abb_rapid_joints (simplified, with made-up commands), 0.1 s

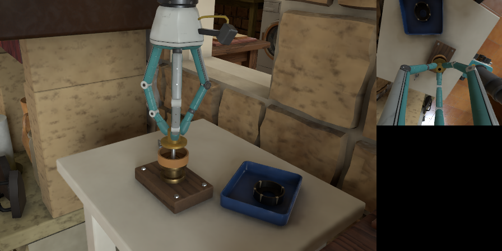R joints 126 37 -117 125 104 -70 -91, 509 -98 877, 0 0 -100, -99 15 0, 15, tips 0 -13 199, 12 7 199, -13 7 200. Torso joints 254. Base. Camera 162 -511 1130, 62 67 -41, 75 -66 4
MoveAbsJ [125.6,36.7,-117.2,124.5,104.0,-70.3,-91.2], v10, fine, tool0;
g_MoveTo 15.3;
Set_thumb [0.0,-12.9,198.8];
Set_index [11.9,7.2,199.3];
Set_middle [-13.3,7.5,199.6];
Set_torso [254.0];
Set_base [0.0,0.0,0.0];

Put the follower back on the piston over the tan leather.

MoveAbsJ [124.2,36.6,-118.1,124.8,102.0,-69.3,-90.5], v60, fine, tool0;
g_MoveTo 0.7;
Set_thumb [0.0,-2.9,195.3];
Set_index [-1.9,0.8,194.3];
Set_middle [1.4,-1.0,193.6];
Set_base [0.1,0.0,0.0];
